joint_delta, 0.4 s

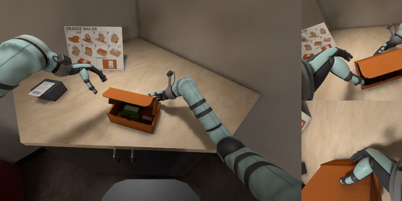R joints 41 16 -20 88 88 -94 137, 517 15 88, -9 98 -18, 41 -13 -90, 63, tips 12 1 105, 17 77 105, 4 77 106. L joints 47 71 -23 118 109 -84 80, 455 202 235, -15 -47 -87, -99 12 10, 68, tips 12 1 105, 18 -80 105, 3 -79 105. Torso joints 315. Base. Head 0 45. Camera 105 2 533, 67 0 -74, 0 -100 0

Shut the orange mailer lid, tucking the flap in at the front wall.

R500500500501500500501499t500500500i499500501m500500500 L686370349527425404616501t500500500i500500500m500499500 B500500500
